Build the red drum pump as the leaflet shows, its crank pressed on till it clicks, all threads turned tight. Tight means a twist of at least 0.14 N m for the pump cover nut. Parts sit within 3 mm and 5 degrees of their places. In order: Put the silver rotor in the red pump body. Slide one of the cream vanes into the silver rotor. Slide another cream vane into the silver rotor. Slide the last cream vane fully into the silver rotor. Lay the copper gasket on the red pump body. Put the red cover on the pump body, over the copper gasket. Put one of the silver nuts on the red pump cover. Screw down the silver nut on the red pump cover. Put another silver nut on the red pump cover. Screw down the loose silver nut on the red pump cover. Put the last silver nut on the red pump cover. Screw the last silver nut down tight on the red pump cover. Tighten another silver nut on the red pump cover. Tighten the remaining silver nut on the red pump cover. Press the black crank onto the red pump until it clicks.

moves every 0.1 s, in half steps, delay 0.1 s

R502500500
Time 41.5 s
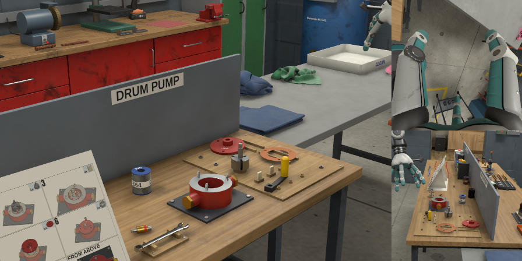C521 R659595709514588544596477515158t500410647i585472647m553573647r447573647l415472647e687478610

B502503500
B508510500
B517519500
B525528500
B531536500
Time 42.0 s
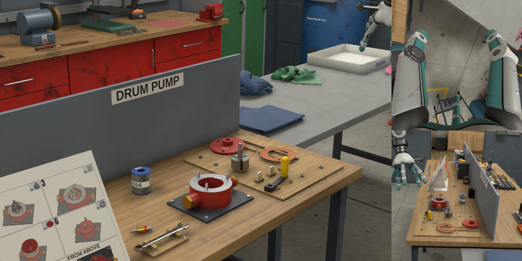C521 R654595707514589544596477515158t500410647i585472647m553573647r447573647l415472647e682478608

B536541500
R498498498 B539545500
B541547500
B540547500
B538544500
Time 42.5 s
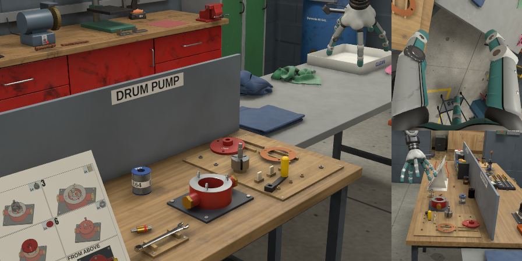C521 R623595693514588544596477515158t500410647i585472647m553573647r447573647l415472647e654478595

B535540500
B530535500
B524527500
B516518500
B508509500
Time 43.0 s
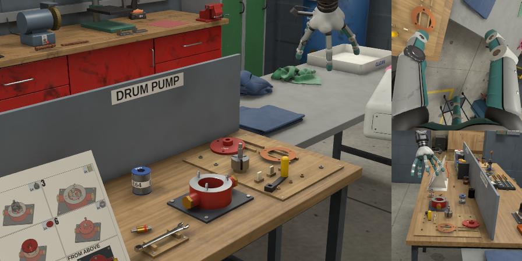C521 R599595682515588545596476515158t500410647i585472647m553573647r447573647l415472647e629478584

hold
hold
hold
hold
hold
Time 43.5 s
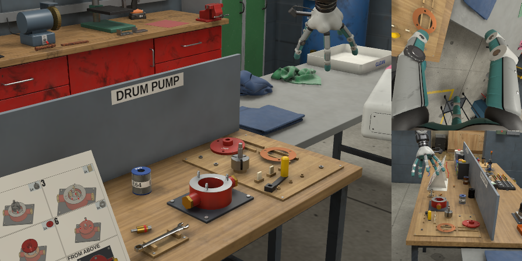C521 R599595682514588544596477515158t500410647i585472647m553573647r447573647l415472647e626478583

hold
hold
hold
R486502496498498504500t500502500i498501500m499498500r501498500l502501500
R466506493496494508500t500505500i495502500m497496500r503496500l505502500
R448508489496492512500t500509500i492503500m495493500r505493500l508503500
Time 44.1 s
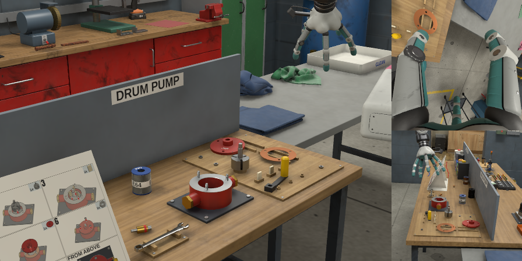C521 R597595682513589544596478516158t500411647i585472647m553572647r447572647l415472647e626478583

R436510487494490516500t500510500i491503500m494492500r506492500l509503500
R428508485494490518500t500510500i490503500m494491500r506491500l510503500
R426506483496490518500t500507500i490503500m494491500r506491500l510503500
R426506483496488518500t500506500i490503500m494491500r506491500l510503500
R426504483496490520500t500505500i490503500m493491500r507491500l510503500
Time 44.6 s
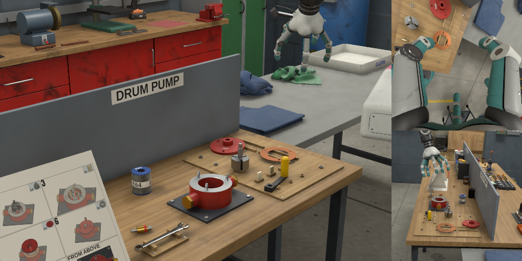C521 R578598678497591541597492525134t500425647i571477647m544560647r456560647l429477647e623478585

R428502483496490520500t500506500i490503500m493491500r507491500l510503500
R430500481496490518500t500507500i490503500m493491500r507491500l510503500
R434498483498492516500t500508500i489503500m493491500r507491500l511503500
R438496485500492516500t500508500i489504500m493491500r507491500l511504500
R452496487498494514500t500508500i489504500m493491500r507491500l511504500
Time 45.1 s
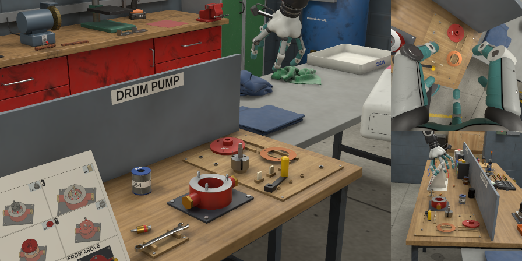C521 R557599674478590537594509533105t500434647i557481647m534547647r466547647l443481647e620479587

R466496491498496510500t500509500i489504500m493491500r507491500l511504500
R484498494500498506500t500509500i489504500m493490500r507490500l511504500
R496498498t500509500i489504500m493490500r507490500l511504500
Rt500510500i488504500m493490500r507490500l511504500
Rt500511500i488504500m493490500r507490500l512504500
